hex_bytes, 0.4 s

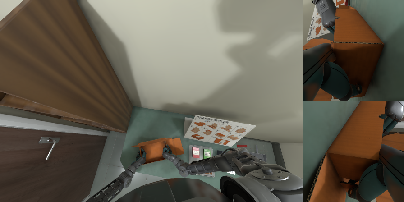R 125 963 -51, -3 60 80, -100 1 -5, 0, tips 10 35 123, 17 50 124, 5 46 61, -11 43 55. L -90 958 -90, -6 64 77, -97 13 -19, 6, tips 17 -36 124, 21 -56 123, 4 -57 124, -13 -59 121. Base. Head -12 69. Camera 1809, 0 93 36, 100 0 0

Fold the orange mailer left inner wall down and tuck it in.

800800800800800800D758397A680E7E88DC80D7F67ED8A08077D6861800800800800800800FFF7F480D80D7FB7EE801800800800800800800800800800800800
